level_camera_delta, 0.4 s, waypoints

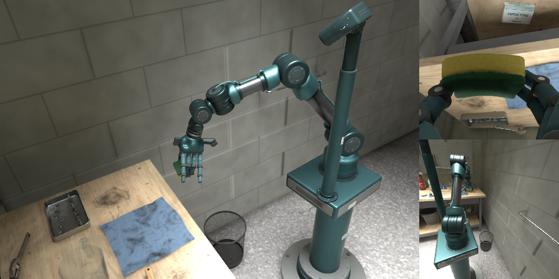R -161 810 1028, -34 93 -9, 33 3 -94, 77, tips 0 -52 144, 35 100 132, 12 43 147, -12 42 147, -35 101 130. Camera 1826, -4 56 83, 100 7 0

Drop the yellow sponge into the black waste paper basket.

R550525608505511486485t500504500i500502498m500497499r500497500l500500500
